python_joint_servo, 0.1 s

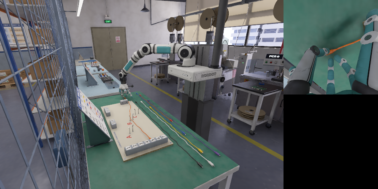R joints 54 80 56 0 44 -62, 454 -537 834, 0 0 -100, 99 15 0, 21, tips 0 -19 147, 112 -37 129, 11 15 146, -11 15 146, -111 -36 131. Torso joints 856. Base. Camera 883 987 1443, -36 -86 -36, -92 40 -4
arm.servo_j([0.938, 1.388, 0.980, 0.001, 0.773, -1.090])
arm.gripper.move(0.021)
arm.move_thumb(0.000, -0.019, 0.147)
arm.move_index(0.112, -0.037, 0.129)
arm.move_middle(0.011, 0.015, 0.146)
arm.move_ring(-0.011, 0.015, 0.146)
arm.move_little(-0.111, -0.036, 0.131)
torso.move(0.856)
base.move(0.000, 0.000, 0.000)

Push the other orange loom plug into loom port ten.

arm.servo_j([0.933, 1.422, 0.966, 0.002, 0.752, -1.086])
arm.move_index(0.113, -0.037, 0.129)
arm.move_ring(-0.010, 0.014, 0.146)
arm.move_little(-0.113, -0.036, 0.129)
